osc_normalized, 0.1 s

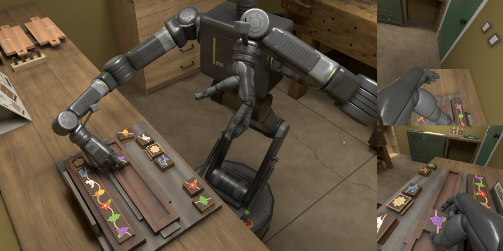R 508 -164 60, -49 13 -86, 26 97 0, 32, tips 16 15 124, 15 79 125, 6 45 63, -10 43 56, -22 42 51. L 453 205 437, 68 -42 -60, -18 -89 42, 96, tips 15 12 123, 21 -106 124, 4 -106 125, -13 -107 122, -28 -104 102. Base. Camera 918 525 942, -55 -47 -69, -64 77 -2

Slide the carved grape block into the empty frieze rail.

[0.029, 0.094, 0.000, 0.000, 0.000, 0.000, 0.64, 0.000, 0.000, 0.000, 0.000, 0.000, 0.000, 0.000, 0.000, 0.000, 0.000, 0.000, 0.000, 0.000, 0.000, 0.000, 0.000, 0.000, 0.000, 0.000, 0.000, 0.000, -1.00, 0.000, 0.000, 0.000, 0.000, 0.000, 0.000, 0.000, 0.000, 0.000, 0.000, 0.000, 0.000, 0.000, 0.000, 0.000, 0.000, 0.000, 0.000]
